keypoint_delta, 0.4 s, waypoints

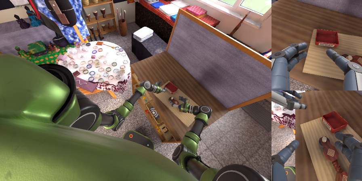R 356 786 341, -27 58 77, 94 0 33, 83, tips 0 -51 145, 12 50 147, -12 50 147. L 248 777 479, 57 60 56, 70 0 -71, 44, tips 0 31 145, 12 -30 147, -12 -30 147. Base. Camera 930, 0 87 49, 100 0 0

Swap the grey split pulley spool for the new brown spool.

R501547498495501499504501502t500500501i500500500m500500500 L505538499500503496492503501t500500501i500500500m500500500 B500500500
